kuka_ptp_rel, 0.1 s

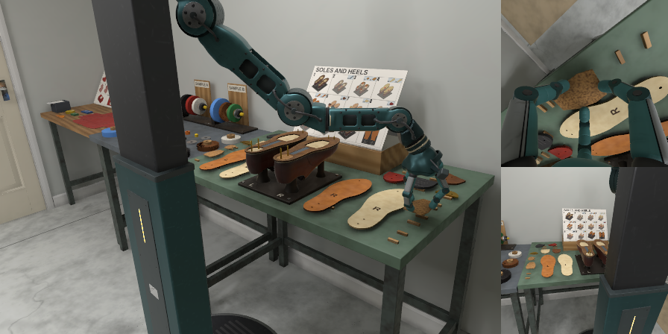R joints 53 39 51 -9 -50 -165, 412 -466 62, 0 0 -100, -43 90 0, 52, tips 0 -36 152, 29 17 152, -30 17 152. Torso joints 760. Base. Camera -550 -875 553, 62 70 -35, 73 -68 -6

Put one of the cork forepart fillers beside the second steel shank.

PTP_REL {A1 -0.72, A2 -0.78, A3 2.21, A4 -0.40, A5 -1.52, A6 0.61}
GRIP(37.8)
